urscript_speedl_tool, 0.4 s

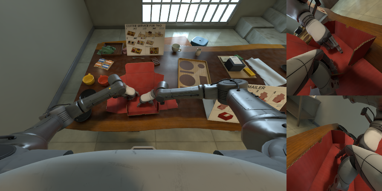R 15 743 380, -1 100 0, -100 -1 -5, 72, tips 9 -10 132, 17 110 135, 7 47 80, -11 44 71. L -116 721 433, -23 97 9, -97 -22 -6, 0, tips 16 -29 126, 22 -44 127, 5 -44 112, -13 -130 126. Base. Head 0 57. Camera 758, 0 84 54, 100 0 0

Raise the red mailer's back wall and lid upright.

speedl(in_tool([0.001, 0.000, -0.001, 0.00, 0.00, 0.00]), a=5) # right
rq_move(115) # right
set_thumb([0.000, 0.000, 0.000]) # right
set_index([-0.003, 0.002, 0.000]) # right
set_middle([0.000, 0.000, 0.000]) # right
set_ring([0.000, 0.000, 0.000]) # right
speedl(in_tool([0.006, -0.005, 0.023, -0.29, 0.00, -0.01]), a=5) # left
rq_move(255) # left
set_thumb([0.000, 0.000, 0.000]) # left
set_index([0.000, 0.000, 0.000]) # left
set_middle([0.000, 0.000, 0.000]) # left
set_ring([0.000, 0.000, 0.000]) # left
set_base([0.000, 0.000, 0.000])
set_head([0.00, 0.00])
